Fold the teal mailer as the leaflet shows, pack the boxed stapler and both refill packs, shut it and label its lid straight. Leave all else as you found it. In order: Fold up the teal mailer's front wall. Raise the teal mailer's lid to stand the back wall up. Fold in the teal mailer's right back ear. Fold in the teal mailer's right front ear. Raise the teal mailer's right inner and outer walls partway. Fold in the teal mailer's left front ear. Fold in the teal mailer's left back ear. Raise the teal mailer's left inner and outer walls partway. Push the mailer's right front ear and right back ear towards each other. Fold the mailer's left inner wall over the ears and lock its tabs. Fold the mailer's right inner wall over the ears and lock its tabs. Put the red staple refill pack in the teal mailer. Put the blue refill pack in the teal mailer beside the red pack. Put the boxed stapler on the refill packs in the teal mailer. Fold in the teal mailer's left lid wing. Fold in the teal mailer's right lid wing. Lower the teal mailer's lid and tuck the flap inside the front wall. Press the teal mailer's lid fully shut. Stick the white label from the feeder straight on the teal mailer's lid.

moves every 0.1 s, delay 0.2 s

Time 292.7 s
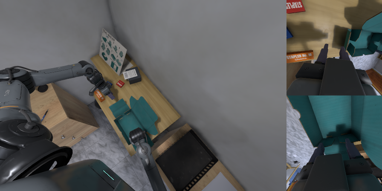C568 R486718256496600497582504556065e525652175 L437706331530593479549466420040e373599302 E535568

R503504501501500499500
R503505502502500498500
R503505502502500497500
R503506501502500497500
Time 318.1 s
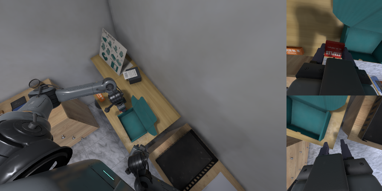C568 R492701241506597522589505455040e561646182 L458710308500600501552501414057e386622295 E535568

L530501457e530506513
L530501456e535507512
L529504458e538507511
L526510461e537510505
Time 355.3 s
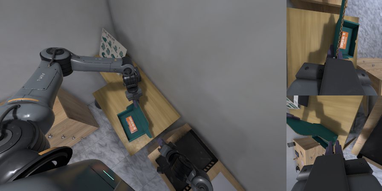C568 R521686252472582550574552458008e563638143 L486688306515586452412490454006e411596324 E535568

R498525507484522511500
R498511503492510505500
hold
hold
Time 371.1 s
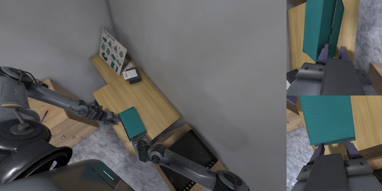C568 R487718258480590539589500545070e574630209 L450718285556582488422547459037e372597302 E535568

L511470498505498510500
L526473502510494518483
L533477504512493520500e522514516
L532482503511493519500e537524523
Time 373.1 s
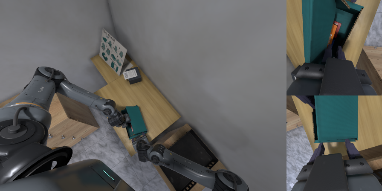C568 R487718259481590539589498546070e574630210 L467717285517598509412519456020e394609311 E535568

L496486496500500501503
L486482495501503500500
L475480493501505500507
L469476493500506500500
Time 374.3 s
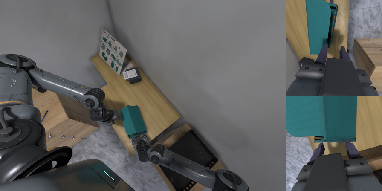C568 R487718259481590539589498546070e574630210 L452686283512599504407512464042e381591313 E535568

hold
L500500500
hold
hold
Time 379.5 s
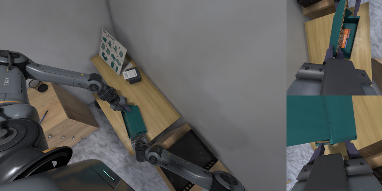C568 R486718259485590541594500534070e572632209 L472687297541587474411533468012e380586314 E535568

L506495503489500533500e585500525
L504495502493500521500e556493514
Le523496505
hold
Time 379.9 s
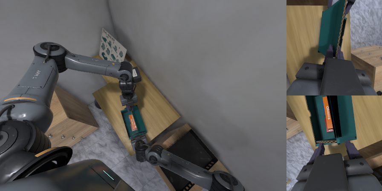C568 R486718259485590541594500534070e572632209 L475686298495591458408480467013e413590326 E535568

L499500500501500499500
L501499501503500492500
L504499501506500483500
L504498502507500479500
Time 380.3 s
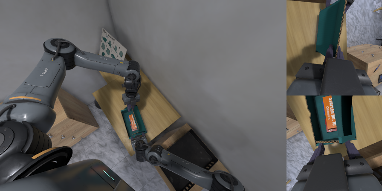C568 R486718259485590541594500534070e572632209 L475685299490590457409474467012e417588328 E535568

L505497502507500480500
L503498502505500488500
hold
hold
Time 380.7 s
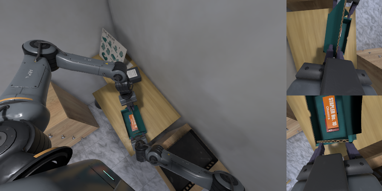C568 R486718259485590541594500534070e572632209 L477684299515593466406503467012e400587324 E535568

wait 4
L499500500500500500506
hold
hold
hold
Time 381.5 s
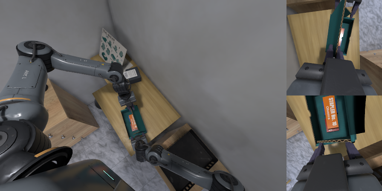C568 R486718259485590541594500534070e572632209 L478684300519593467406507467012e398587323 E535568

hold
hold
L500495500501500498500
L499488500502499494500
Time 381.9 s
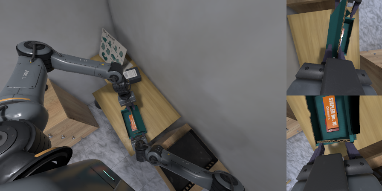C568 R486718259485590541594500534070e572632209 L478684300519593467406507467018e398587323 E535568

L499483500503499491500
L498481500504499490500
L499485500503500493500
L499493500501500497500
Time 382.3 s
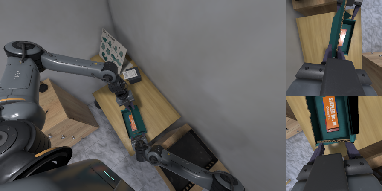C568 R486718259485590541594500534070e572632209 L478678299528591471408518466018e392585321 E535568

hold
hold
L499501500500500500482
hold
hold
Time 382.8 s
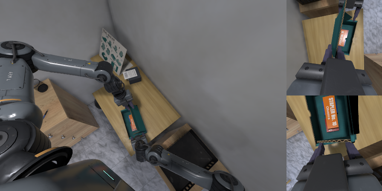C568 R486718259485590541594500534070e572632209 L477675299533591473409523466018e386583318 E535568

hold
hold
hold
hold
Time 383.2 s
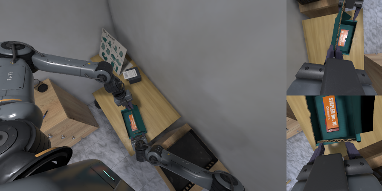C568 R486718259485590541594500534070e572632209 L477676299533591473409523466003e386583318 E535568

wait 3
L513497506502500495500
L526496510504500489500
L530501511506500482500
L527507510508500476500
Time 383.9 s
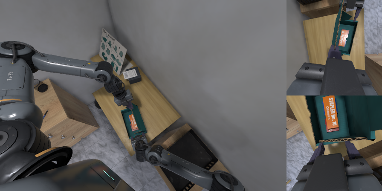C568 R486718259485590541594500534070e572632209 L478675300533590473409524466002e387583318 E535568

L518512506509500472500
L509514503510500470500
L502514500510500470500
L500514500510500470500
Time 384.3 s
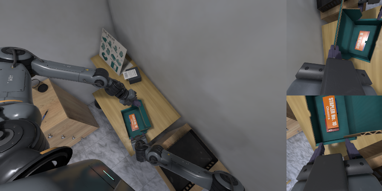C568 R486718259485590541594500533070e572632208 L491677304563576484423558472002e381587314 E535568

L499515500511500471500
L498514500510499473500
L498509499506499484500
L499504499502499496500
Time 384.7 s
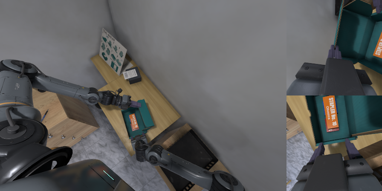C568 R486718260485590541594500533070e572632208 L492682305591540493459590485002e378596308 E535568

hold
hold
L499501500500499501511
hold
hold
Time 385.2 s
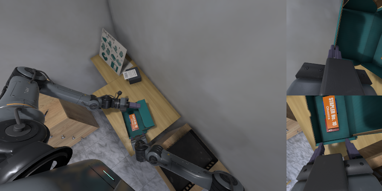C568 R486718260485590541594500533070e572633208 L491684305596526495473596490002e380603306 E535568

hold
hold
hold
L499503499500500501513
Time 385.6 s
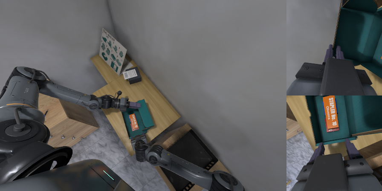C568 R486718260485590541594500533070e572633209 L491684305596527495473596490013e380602306 E535568

L498507499499500502500
L496509498498500504507
L494510497498500505500
L489509496498500507500
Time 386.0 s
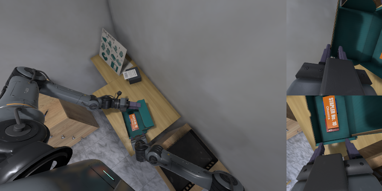C568 R486718260485590541594500533070e572633208 L491686304596528496471595490027e380603306 E535568

L483508493497500510500
L477509491495500513500
L471511489493500516500
L467513487492500519503
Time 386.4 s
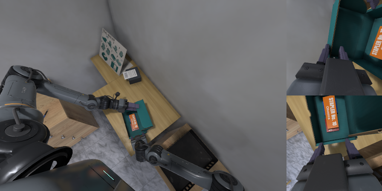C568 R486718260485590541594500533070e572633208 L486689303592538495462591487034e378600306 E535568

L464517486492500521500
L463522485492500522500
L465526486492500521500
L469529488493500519500
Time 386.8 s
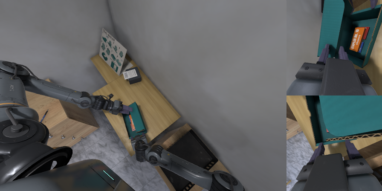C568 R486718260485590541594500533070e572633208 L472694298579560490439576478034e372591305 E535568

L475530490494500515500e509505506
L483528493496500511500e511508507
L489525495497501508500e510511505
L492523496498501505500
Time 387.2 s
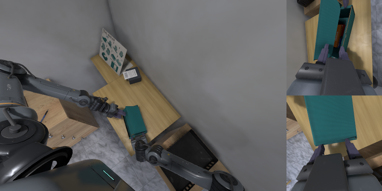C568 R486718260485590541594500533070e572633209 L459706293561578483422555471037e372590306 E535568

L494522497
L496517498499500501500
hold
hold
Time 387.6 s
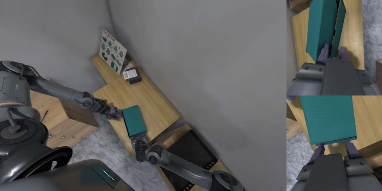C568 R486718260485590541594500533070e572633209 L454715291555582481418548470037e376595307 E535568

L502501500
hold
hold
hold
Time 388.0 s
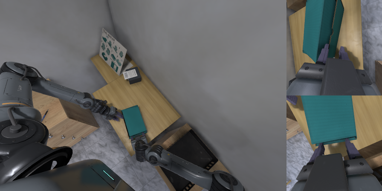C568 R486718260485590541594500533070e572633209 L453718291554582480417547469036e376596307 E535568

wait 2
R502491497498499499495e503499498
R501475496497499499471e504500494
R495466507497499499500
R489471518496499498460
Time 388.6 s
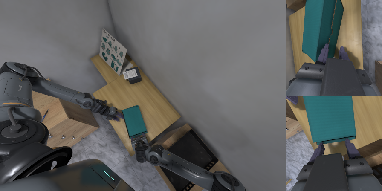C568 R486715259486591540594500533070e573632208 L454718291554582480417547469037e377596307 E535568

R484481529496499498460
R483490534497499498460
R485499529498500499472e473502520 L500500500
R489507520
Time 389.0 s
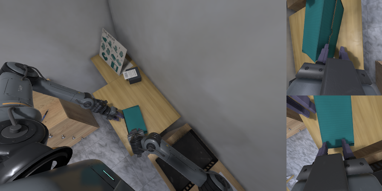C568 R481704268487593535594500534041e565637207 L454718291554582480417547469037e377596307 E535568

R495511510
R498512503 L499500499
R499508500 L490500498
R500504500 L480498499
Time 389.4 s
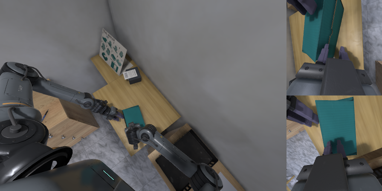C568 R477707276488593533594500534020e556638214 L454718291554582480417547469037e377596307 E535568

R499508499 L474493505
R497514498 L472488512
R497516498 L471485516
R498515499 L472484515
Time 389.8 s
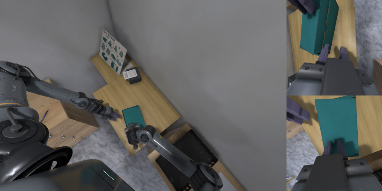C568 R477710275488593534594500534020e556637215 L445716292554582480417547469037e373593305 E535568

R500511499 L483490509
R500508499 L495497503
R501507499
R501506500
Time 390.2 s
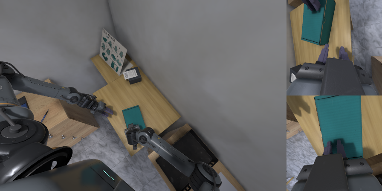C568 R476716275487593534594500534020e555637215 L435711297554582480417547469037e367584302 E535568

R501504500 L500501500
hold
hold
hold
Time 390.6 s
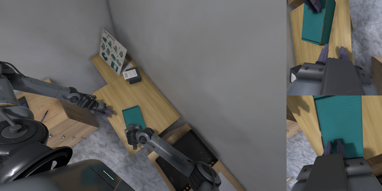C568 R476717275488593534594500534020e555637215 L436711297554582480417547469037e367584302 E535568

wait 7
L501500500
hold
hold
hold
R502486497e505499499 L502497523504498496500
R506469493 L504494546508496491500
R515464486501500501500 L505493555510495489500
R525468476502500501500 L505493554510495489500
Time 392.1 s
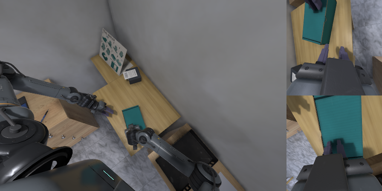C568 R476715274488593533594500534020e556637215 L436710301556581483419550470037e367584302 E535568

R531472470502501500500 L506493552509495489500
R532474470502501501497e533494470 L505493553509495489500
R532475470502501501500e534491470 L504493554509496489500
R531476472502501500497e529490471 L505492554509496489503
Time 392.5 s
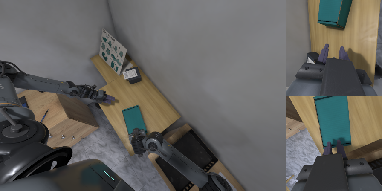C568 R486700265487593536594500534020e567638204 L439707325570571498431567472037e368586303 E535568

R519485482501501500497 L504492553509495489500
L504492554509495489500
L504492554509495489500
L504491554509495489500
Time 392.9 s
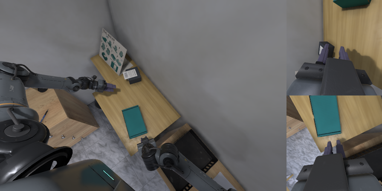C568 R498691254487591539595500533017e579634193 L441704349581558512445581479037e373594305 E535568

L505492551509496489500
L504492548508496489500
L502496530505496493500
hold
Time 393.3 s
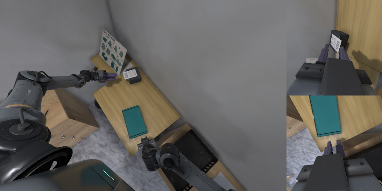C568 R498691254487591538595500532017e578634193 L443700373588541524461591487037e384609305 E535568

hold
R500500500 L499500501
hold
hold
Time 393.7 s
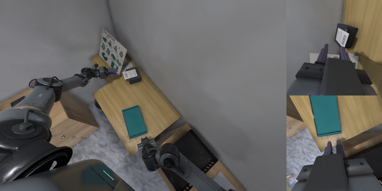C568 R498691254487591538595500532017e578634193 L443698381590534528467594490040e391617303 E535568

hold
L499501500
R500505500e501504500 L500505500e500506500
R500513500e501512500 L500513500e500513500
R500520500e501518500 L500520499e501520500
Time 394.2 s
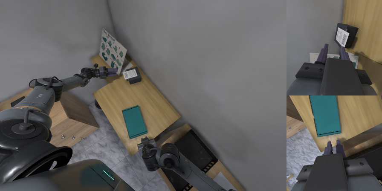C568 R498691254487591538595500532017e579634193 L443699381590534529467594490040e391618303 E535568

R500523500e502519500 L500523499e503524499
R500522500e502519500 L500521500e502523499
R500517500e499521500 L500517501e497517501
R500508500e498515500 L500509501e495508501
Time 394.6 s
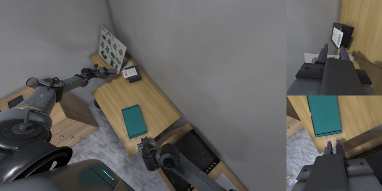C568 R498692254487591538595500532017e579633193 L443700381590534528467594490040e392619303 E535568

Re499506499 Le497502501
hold
hold
hold
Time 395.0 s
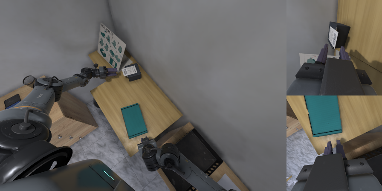C568 R498691254487591539595500532017e579634193 L443698381590534529467594490040e391617304 E535568

hold
hold
hold
L513507502
L525512504
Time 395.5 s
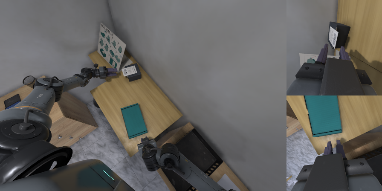C568 R498691254487591538595500532017e579634193 L443698381590534528467594490040e391617304 E535568

L528510504
L520506504
L515503505
L514501505
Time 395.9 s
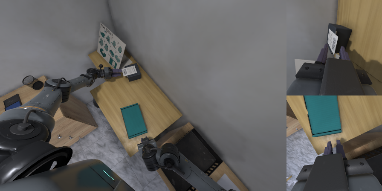C568 R498691254487591538595500532017e578634193 L452702382590534528468594490040e398621304 E535568

L509501503
hold
L499500500
L500500500500500500480
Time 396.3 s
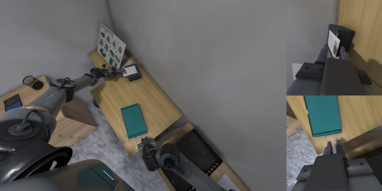C568 R498691254487591538595500532017e578634193 L457703384590534528467594490040e402622305 E535568

hold
L500499500
hold
hold
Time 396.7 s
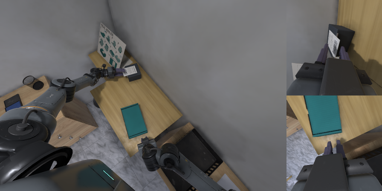C568 R498691254487591538595500532017e578634193 L457703384590534528467594490037e402623305 E535568

hold
L500500500500500500480
hold
hold
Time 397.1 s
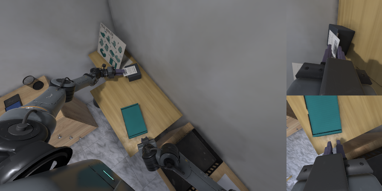C568 R498691254487591538595500532017e578634193 L457703384590534528467594490013e402622305 E535568

hold
hold
hold
hold
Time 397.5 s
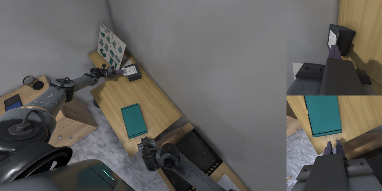C568 R498691254487591538595500532017e578634193 L457702384590533528468594490000e402622305 E535568

hold
hold
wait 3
R497508518501500501500 L500494500
R495514534 L501485501
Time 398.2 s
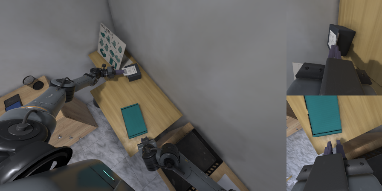C568 R498691254487591538595500532017e579634193 L457702384590533528468594490000e402622305 E535568

R496509527501501500500 L500476501
R498503509 L497472498
L497472488
L500474478
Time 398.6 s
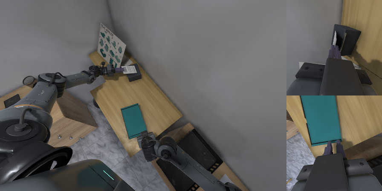C568 R496695263487591540595500532017e577634198 L457694384590534529467594490000e395615307 E535568

L503483464
L506494452
L507500446499500499500
L507500446
